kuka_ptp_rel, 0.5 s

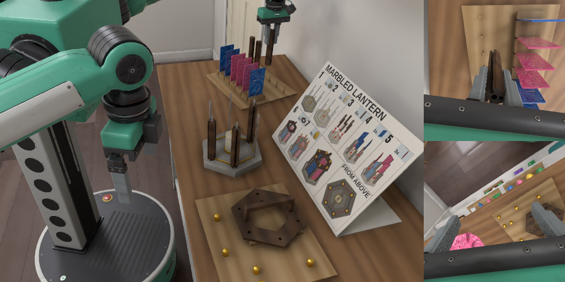R joints 154 80 -131 123 -70 104 -138, 401 -417 323, 0 0 -100, 0 100 0, 110. L joints 98 67 -94 93 -87 93 -37, 589 466 206, 0 0 -100, -89 -45 0, 22. Torso joints 608. Base. Camera 599 -825 740, -14 77 -63, 98 18 1

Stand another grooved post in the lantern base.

R: PTP_REL {A1 0.19, A2 -0.11, A3 0.16, A4 -0.16, A5 0.27, A6 0.24, A7 -0.01}
L: PTP_REL {A1 4.11, A2 -10.43, A3 1.94, A4 1.04, A5 4.06, A6 3.94, A7 15.71}
L: GRIP(0.0)
SET_torso({t1 -2.5})
